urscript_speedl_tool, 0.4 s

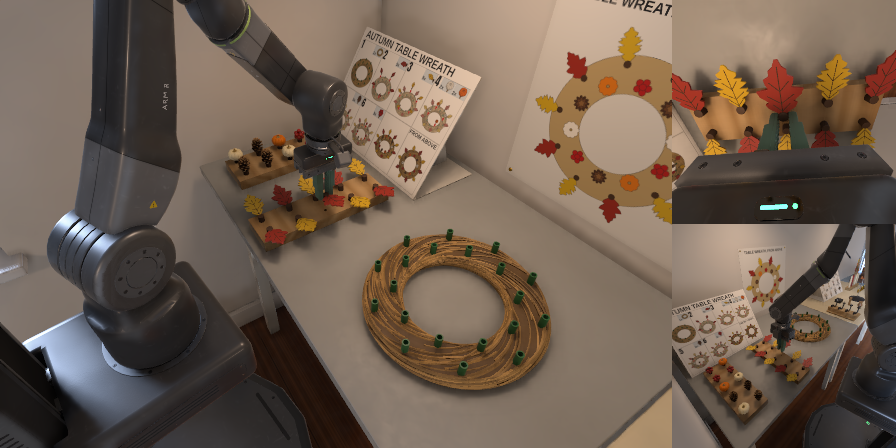R -44 541 697, -4 100 6, -86 0 -52, 13. Base. Camera 618, -2 67 74, 100 3 0

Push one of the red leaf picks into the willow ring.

speedl(in_tool([0.146, -0.024, -0.124, 0.01, 0.02, 0.02]), a=5)
rq_move(231)
set_base([0.000, 0.000, 0.000])
